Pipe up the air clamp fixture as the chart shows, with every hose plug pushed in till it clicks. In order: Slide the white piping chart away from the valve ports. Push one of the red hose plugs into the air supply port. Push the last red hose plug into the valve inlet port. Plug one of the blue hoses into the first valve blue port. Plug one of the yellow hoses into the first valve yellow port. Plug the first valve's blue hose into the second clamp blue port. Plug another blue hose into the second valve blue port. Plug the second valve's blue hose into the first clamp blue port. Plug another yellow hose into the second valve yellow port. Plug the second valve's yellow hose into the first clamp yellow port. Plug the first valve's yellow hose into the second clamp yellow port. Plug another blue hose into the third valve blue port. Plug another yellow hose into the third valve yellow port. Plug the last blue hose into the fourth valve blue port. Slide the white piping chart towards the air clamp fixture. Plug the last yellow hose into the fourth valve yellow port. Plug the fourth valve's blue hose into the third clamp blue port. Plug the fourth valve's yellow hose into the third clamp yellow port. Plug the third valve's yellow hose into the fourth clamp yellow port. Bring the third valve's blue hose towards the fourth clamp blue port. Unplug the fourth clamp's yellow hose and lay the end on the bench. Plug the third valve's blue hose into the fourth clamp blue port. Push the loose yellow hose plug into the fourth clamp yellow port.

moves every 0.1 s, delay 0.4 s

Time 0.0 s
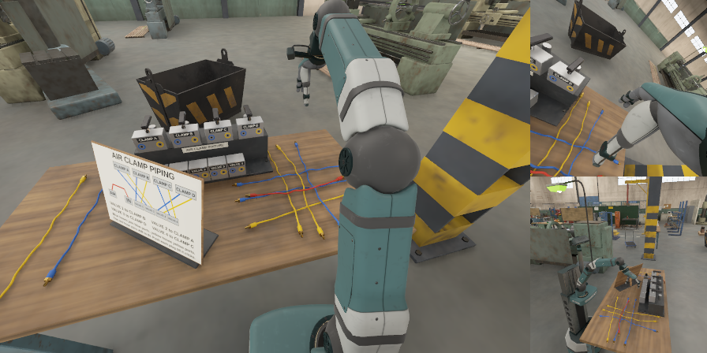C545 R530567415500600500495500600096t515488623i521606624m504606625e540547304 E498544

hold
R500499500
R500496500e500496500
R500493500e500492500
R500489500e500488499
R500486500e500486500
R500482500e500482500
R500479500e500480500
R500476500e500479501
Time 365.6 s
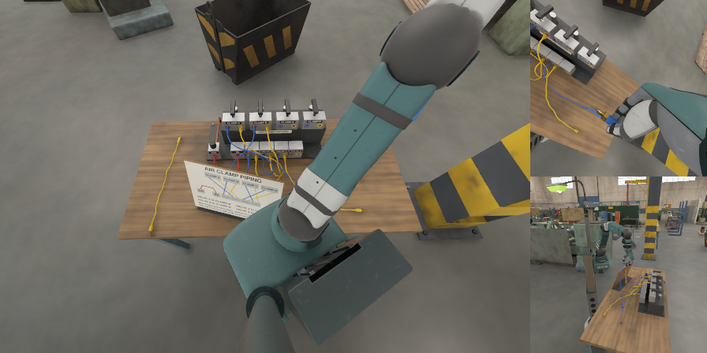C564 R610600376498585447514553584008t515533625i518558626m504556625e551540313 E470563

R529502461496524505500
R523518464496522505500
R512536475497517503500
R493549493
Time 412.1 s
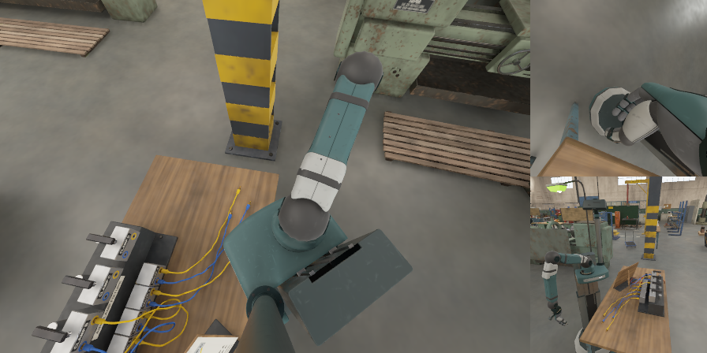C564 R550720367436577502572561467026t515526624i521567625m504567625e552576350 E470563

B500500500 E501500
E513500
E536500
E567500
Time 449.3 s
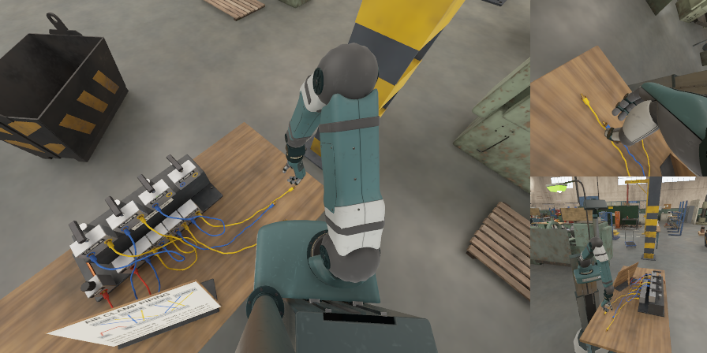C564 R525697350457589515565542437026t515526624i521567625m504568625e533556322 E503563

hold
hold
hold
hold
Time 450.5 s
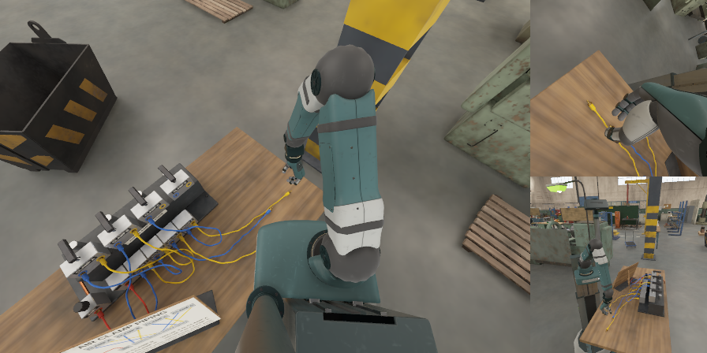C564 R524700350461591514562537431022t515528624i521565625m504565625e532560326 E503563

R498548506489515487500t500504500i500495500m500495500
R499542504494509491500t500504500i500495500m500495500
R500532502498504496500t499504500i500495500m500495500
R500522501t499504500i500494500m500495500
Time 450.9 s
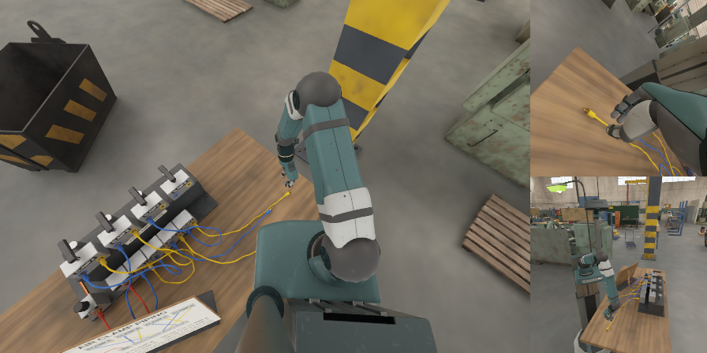C564 R524719353483599500544508411011t516533624i521559625m504559625e526585338 E503563

R500511500t500504500m500496500
R500504500500500500500t500504500
Rm500499500
Rt501506498i499495498m500497499
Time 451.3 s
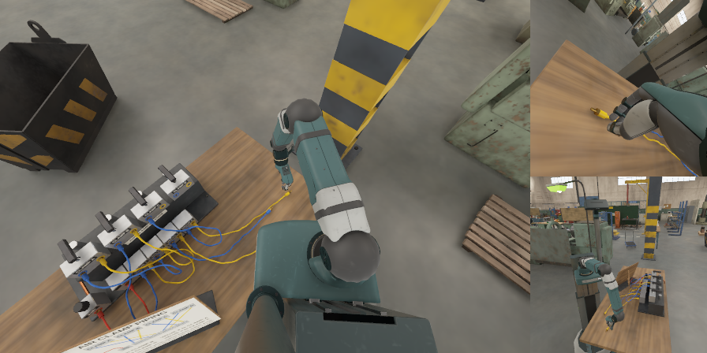C564 R524734354491600495537499407000t515538624i522552626m504552626e524602342 E503563

Rt501513495i499491496m500495498
Rt502514495i499490496
Rt501507498i499495498m500499499
R499504500t501502499i499498499m500501500
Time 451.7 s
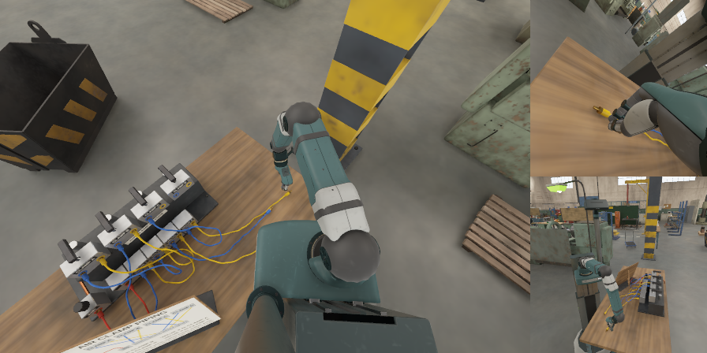C564 R524734354491600495537499407000t515540625i521551626m504550625e524603342 E503563

R498512501500499500500
R498521500m500499500
R500526498t501502499
R506522492501501500500
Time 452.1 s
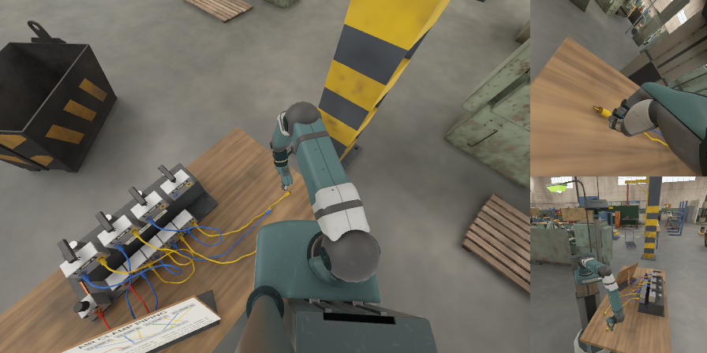C564 R524735354491600495537499407000t515542624i521551626m504549625e524604342 E503563

R514511482501503500500i500498499
R520502476500504500500
R521499473500505500500
R519496476500505500500
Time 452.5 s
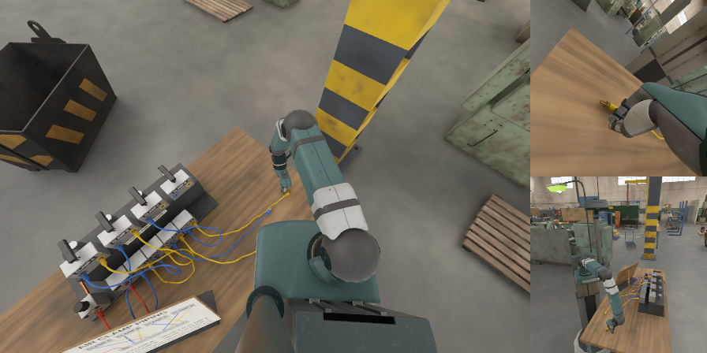C564 R524744353491599495537499407000t515541624i521551625m504549625e524612343 E503563

R514489481500504500500t500503499
R508482484
R501478483500499500500
R496481484500498500500
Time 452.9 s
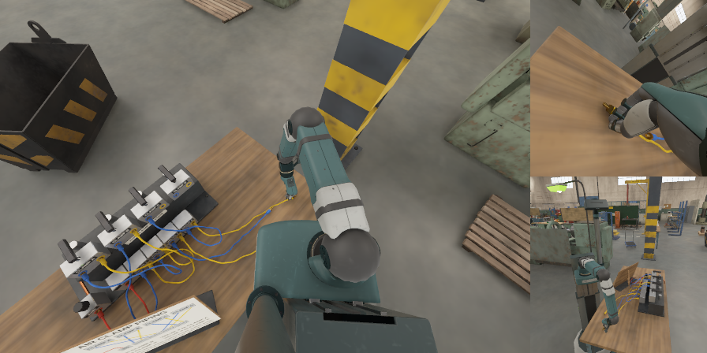C564 R532744343491600496531499405000t515541624i522551625m504549625e530607344 E503563

R495487485499497500500
R497493489
R499497495
hold
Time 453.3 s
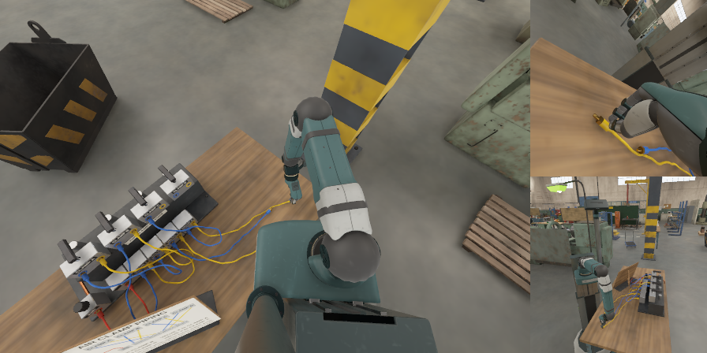C564 R534736336491600497531500405000t515541624i522551625m504549625e530598343 E503563

hold
Ri499497499
Rt501502500i499498500m500502500
Rt501495501i500506501m500508501
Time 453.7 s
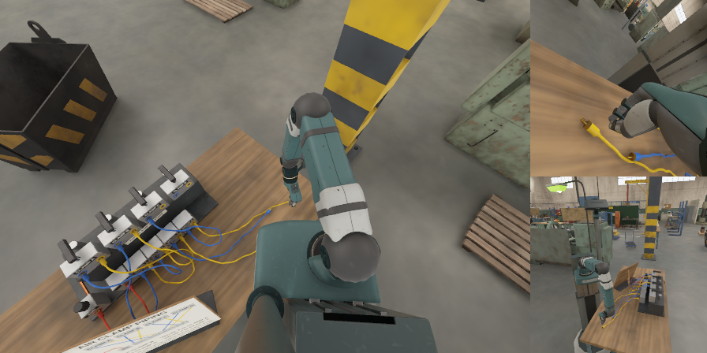C564 R533734333491599496533499405000t515541624i522551625m504549625e529596342 E503563

Rt501488501i500514501m500514501
Rt500486501i500516500m500515500
Rt500489500i500512499m500511499
Rm500506500
hold
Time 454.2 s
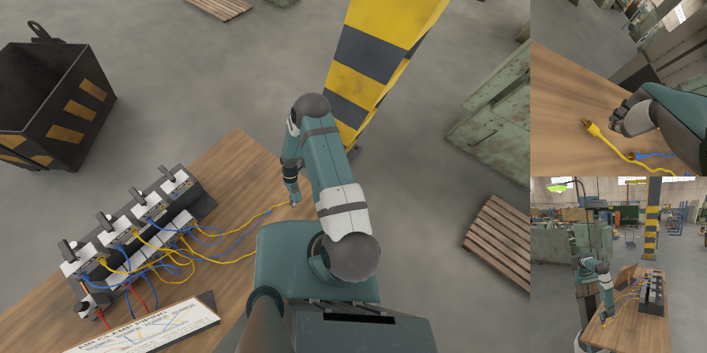C564 R533734333491599496532499405004t515537624i521555626m504556626e529596342 E503563

hold
R498500502
R495500506500499500500
R494500508500498500500
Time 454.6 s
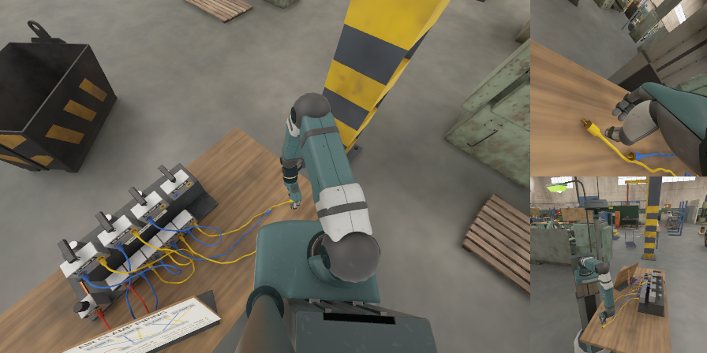C564 R533734333491599496532499405026t515526624i521567625m504567626e529596342 E503563

R494500509
R495500507500499500500
hold
hold
hold
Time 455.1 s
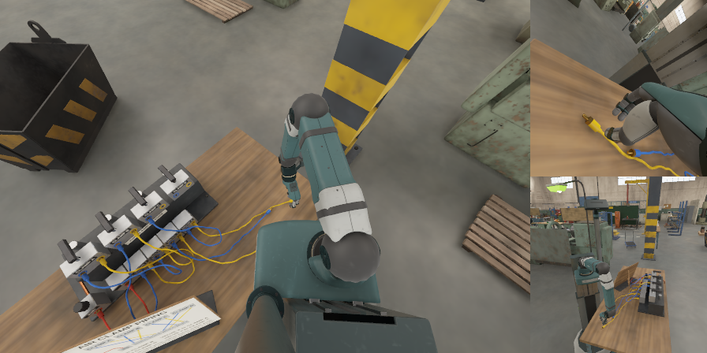C564 R531734336491599496534499406026t515526624i521567625m504567626e527597342 E503563

hold
R503507501
R504514502500502500500
R505520502
R504521502
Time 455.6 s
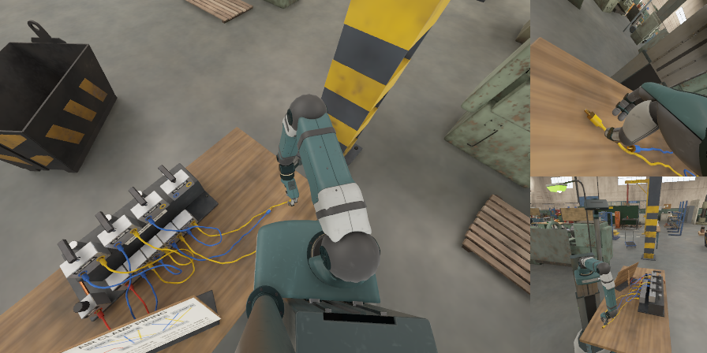C564 R530734337491599495535499406026t515526624i521567625m504567626e527597342 E503563

R502519500501501500500
R501514500
R500507500
hold
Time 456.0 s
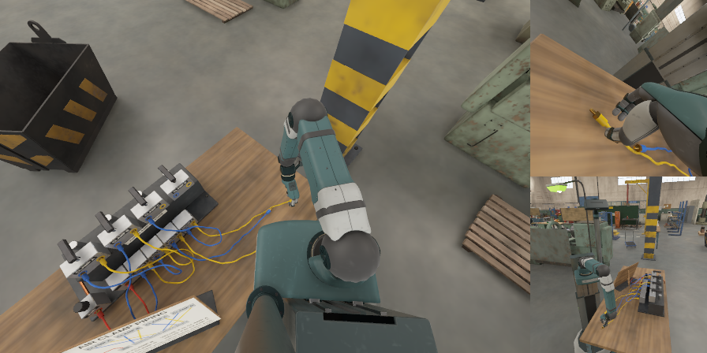C564 R532741338491599495533499406026t515526624i521567625m504567626e528604343 E503563

hold
Rt500505500i500496500m500494499
hold
R501503500t500505500
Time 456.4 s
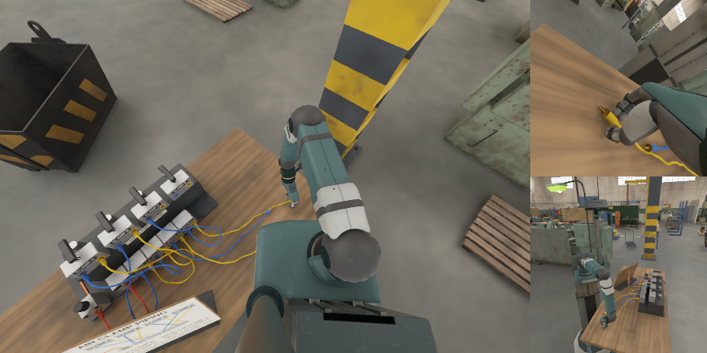C564 R532745338491600496532499405026t515526624i521568625m504567626e528607344 E503563

Rt500505500i500495500m500496500
Rm500496501
Rt500505500i500495500
R500503501t500505500i500495500m500495500
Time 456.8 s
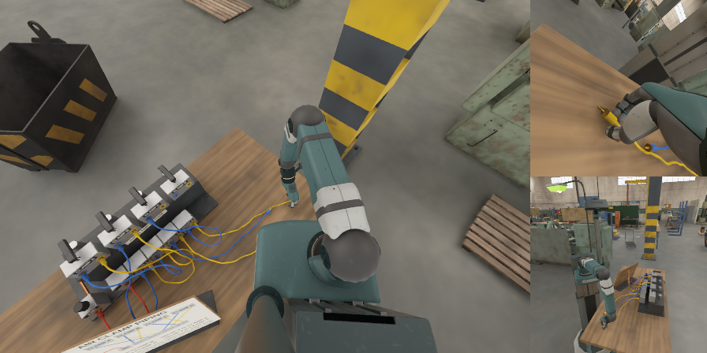C564 R532745338491600496532499405019t515530624i521566625m504562625e528607344 E503563

Rt500505500i500494500m500494500
Rt500500499i500493500m500499500
Rt500503499i500496499m500498499
Rt501513496i499491497m500495497
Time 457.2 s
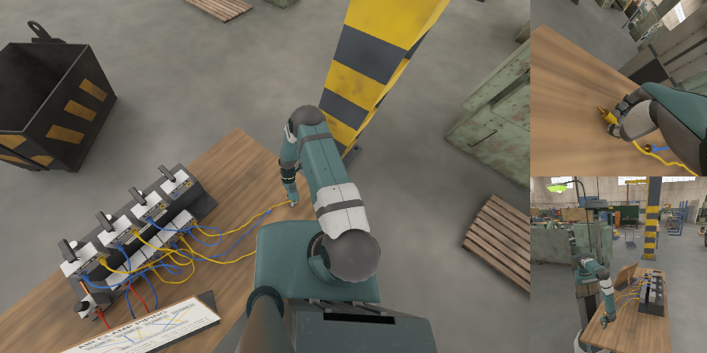C564 R532745338491600496532499405012t515534625i521563626m504558626e528607344 E503563

Rt502522493i499485494m500491496
Rt503527490i499482493m501490495
hold
R501498502t503525490
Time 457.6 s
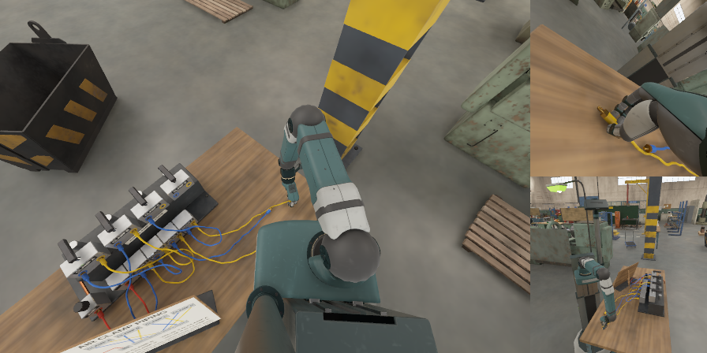C564 R532745338492600496532499405010t515534625i521561626m504557626e528607344 E503563

R500488502
R496472498501496502500
R489457492503491504500
R479450486505485506500
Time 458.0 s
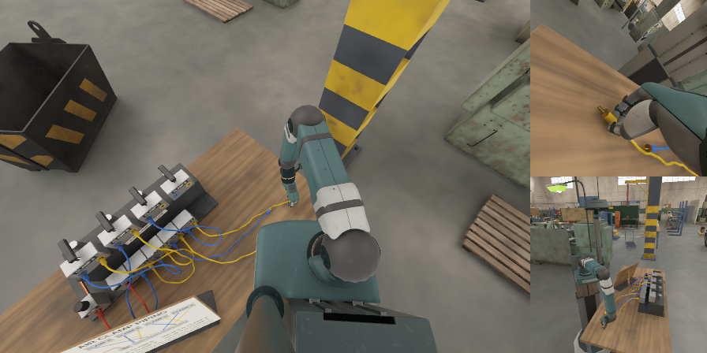C564 R532744338491600496532499405008t515536625i522561626m504556626e528607344 E503563

R470449481506479509500
R465451479506474510500
R464452478506472511500
R465452478506471511500
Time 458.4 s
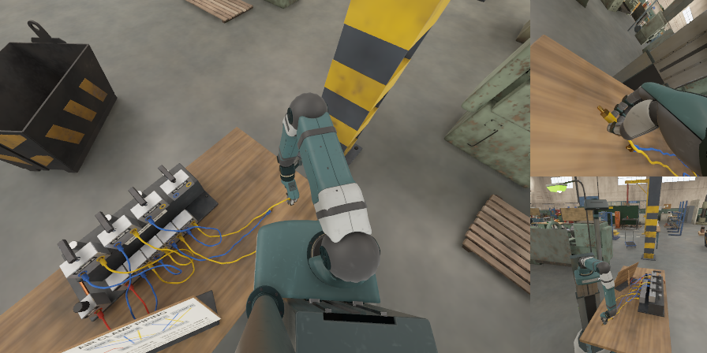C564 R527729335486599499543505410007t515536624i522560626m505556626e524589339 E503563

R465452478506470511500
R462457480505470511500
R455467483503468510500
R448480487502468508500
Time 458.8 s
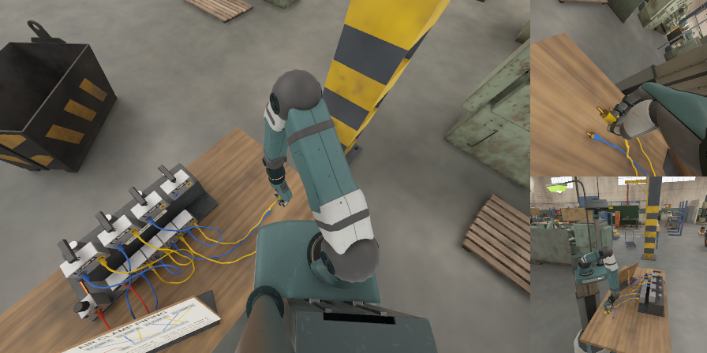C564 R511708325471596500572522434007t515536624i522560626m505556626e513565323 E503563

R442492491500469507500
R438499493500470506500
R437502494500472506500
R437503494500474506500
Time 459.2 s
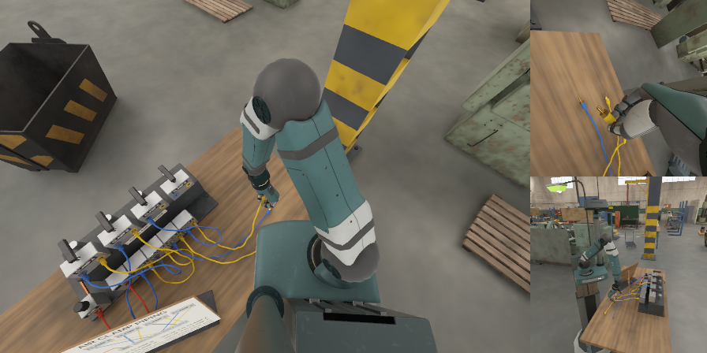C564 R488694315460591488590537479007t515536624i522560626m505556626e505552304 E503563

R437503495499475506500
R437503495499476506500
R436503495500477506500
R435503494500479506500
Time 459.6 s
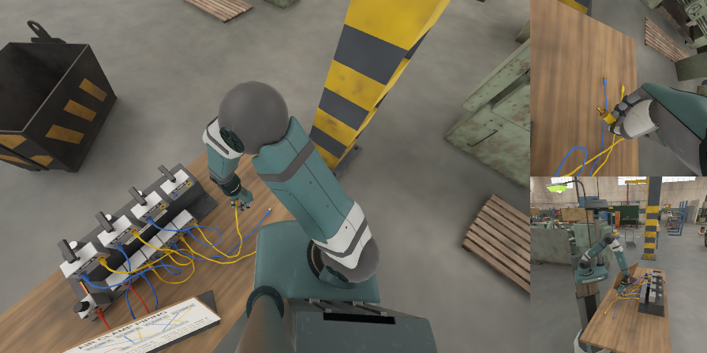C564 R464694311461588473589543511007t515536624i522560626m505556626e493556296 E503563

R435503493500480505500
R435503493500480505500
R436503494500481505500
R445507498500486505500
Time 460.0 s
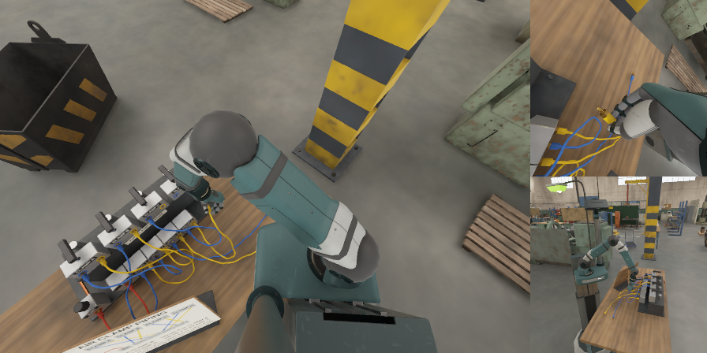C564 R437695306466585459577550539007t515536624i522560626m505556626e483564290 E503563

R458516505500492503500
R472521510500497502500
R484520512
R493514510
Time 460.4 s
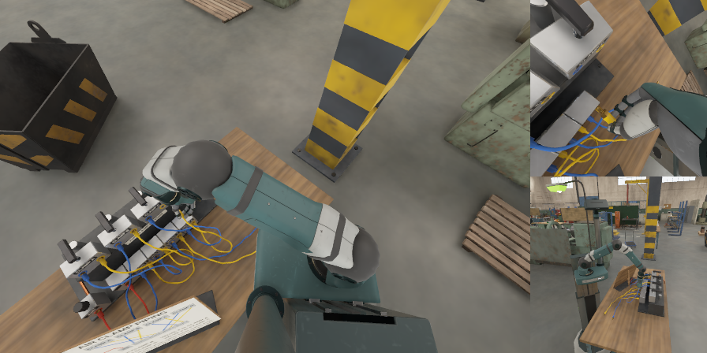C564 R412696302473582450561555557007t515536624i522560626m505556626e473576287 E503563

R498507505
R500502502
hold
hold
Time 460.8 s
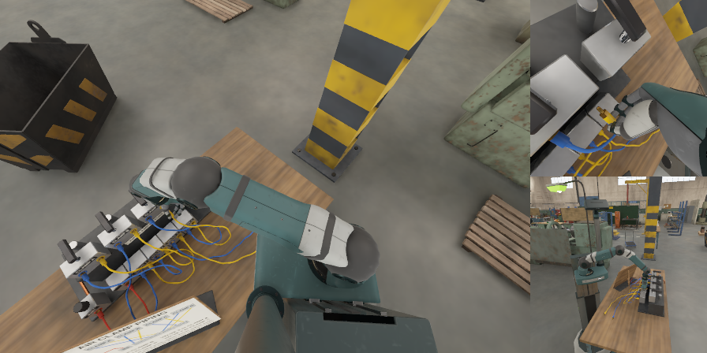C564 R404703305473582449559556559007t515536624i522560626m505556626e469588288 E503563

hold
R494498504498499496500
R488497507497498493500
R489499507
R492500506499499498500
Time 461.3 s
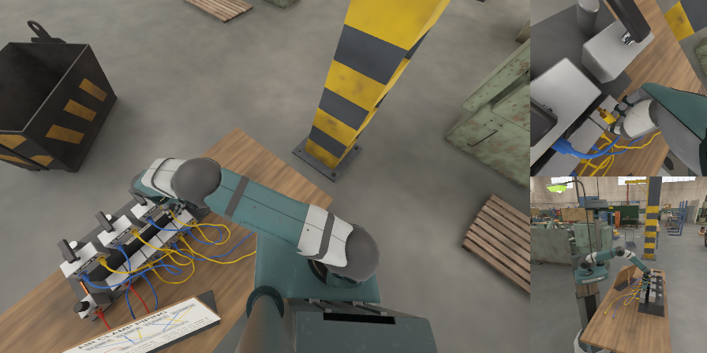C564 R403703305473582449559556559007t515536624i522560626m505556626e469589288 E503563

R495499506
R496499505
hold
R499500502
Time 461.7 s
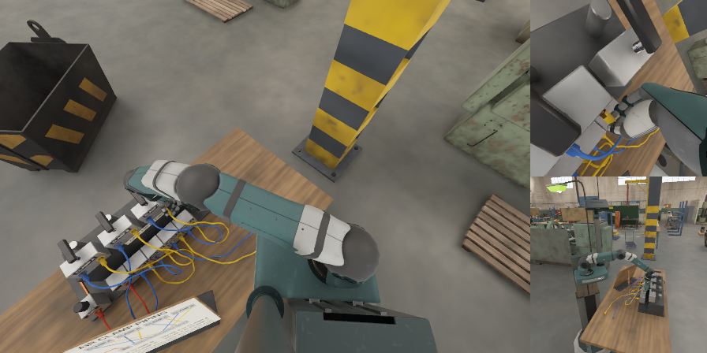C564 R399703307479582447561553558007t515536624i522560626m505556626e467598289 E503563

hold
hold
hold
R498499502
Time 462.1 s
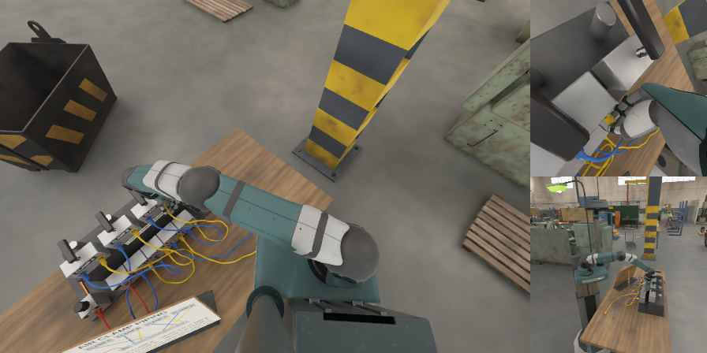C564 R398703309480582446561553558007t514536624i522560626m505556626e467600290 E503563

R497499503
R496499503
R496498504
R496498503
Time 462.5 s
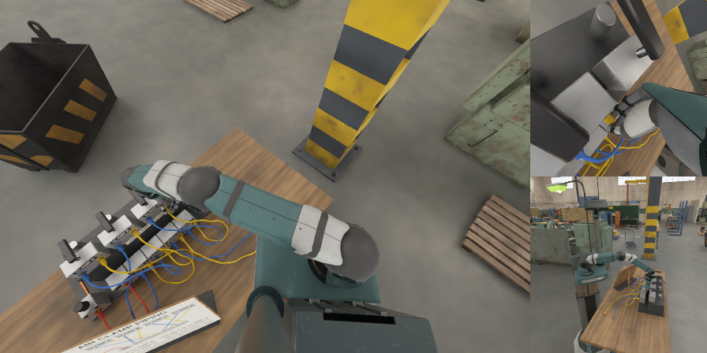C564 R398703309480582446561553558007t514536624i522560626m505556626e466600290 E503563

hold
hold
hold
R500500500500500500500 B500500500
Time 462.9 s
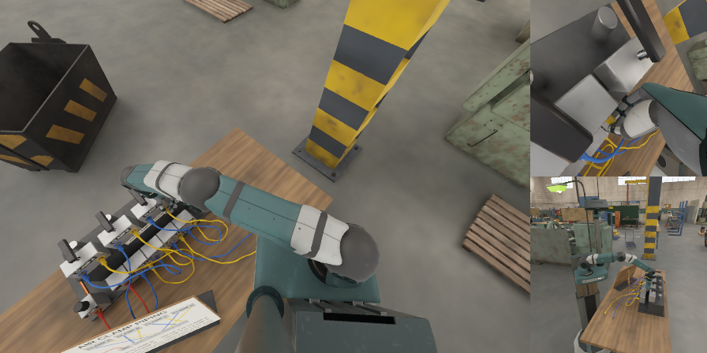C564 R397703310480582446561553558006t514536624i522560626m504556625e466602291 E503563

hold
hold
hold
R500500500
hold
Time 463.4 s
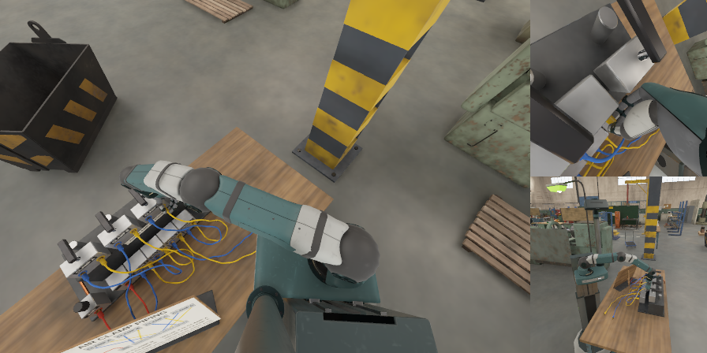C564 R397703309480582446561553558006t514536624i522560626m505556625e466602290 E503563

hold
hold
Rt504524490i498484494m500491496
Rt503515494i499490496m500496498
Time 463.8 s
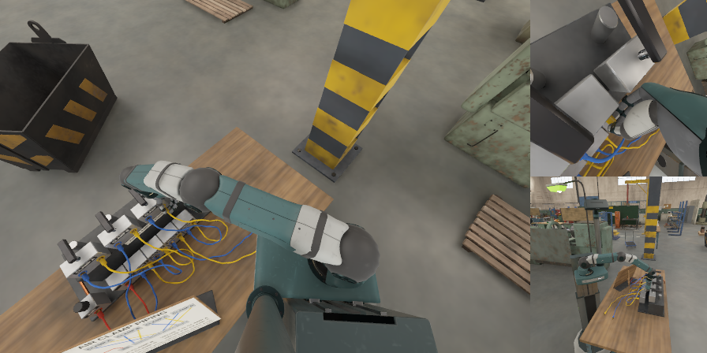C564 R397703309480582446561553558006t514536624i522560626m505556625e466602290 E503563

Rt502501498i499500498m500505499
Rt501491500i500506500m500511500
Rt501490500i499507500m500511500
Rt501490501i500506501
Rt500496500i500503500m500503500
Ri501500500
R501500500500500501500t500501500i500499500m500499500
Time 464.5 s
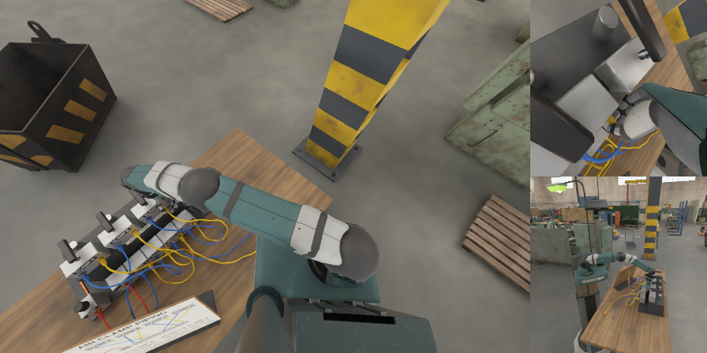C564 R397703309480582446561553558016t515533624i521564625m504563625e466602290 E503563

R500500500503503505500
R500500500505505509500
R501500499505505511500
R503502498505505511500
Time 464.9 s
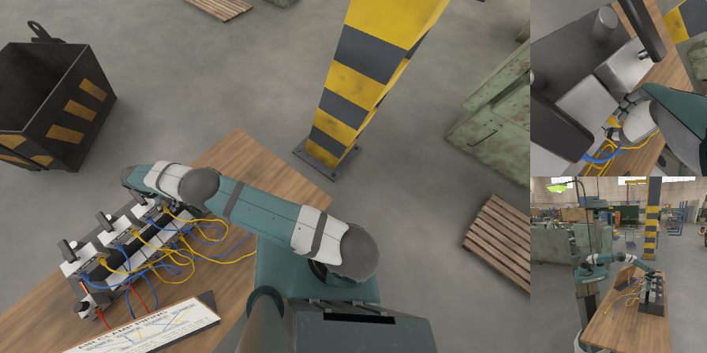C564 R397703309480582446561553558026t515526624i521567625m504568625e466601290 E503563

R503503498505505511500
R503502498504505510500
R502500499502503506500
hold
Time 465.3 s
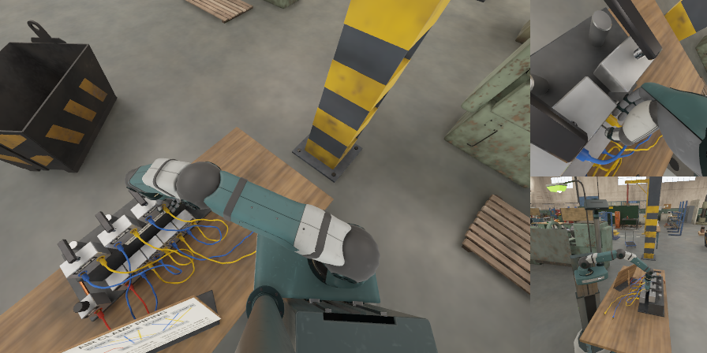C564 R397703310466581453558558558025t515527624i521567626m504567625e468591289 E503563

R500500500
R500500500500500500500
hold
Rt500505500i500494500m500495500
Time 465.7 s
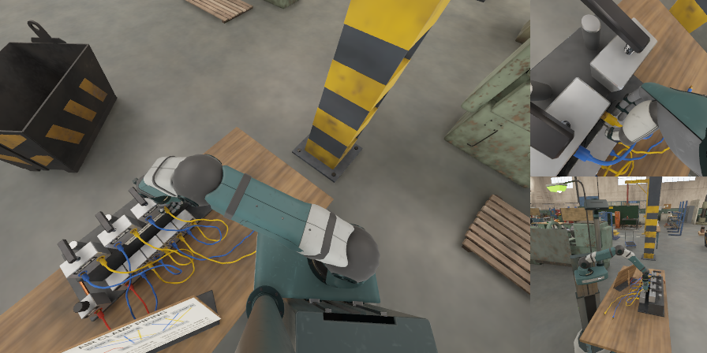C564 R397704309455579458554561558025t515527624i521567626m504567625e470586289 E503563

R500500500
Ri500494500m500495500
Rt500504500i500494500m500495500
Rt500504500i500499499m500495500
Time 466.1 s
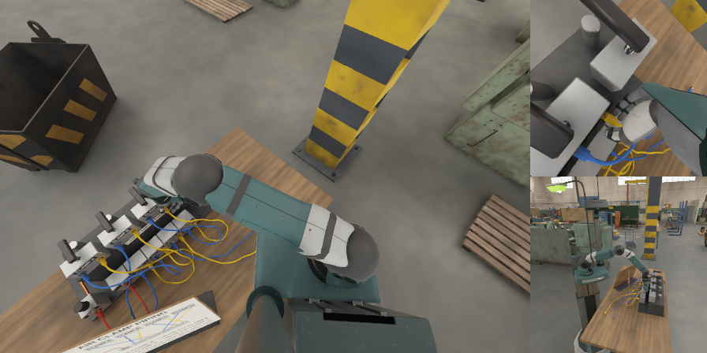C564 R397704309455579458554561558025t515527624i521567626m504566625e470586289 E503563

Rt500504500m500495500
Rt500499500i500500499m500495500
Rt500505498i500493499m500498499
Rt501514495i499487497m500496497
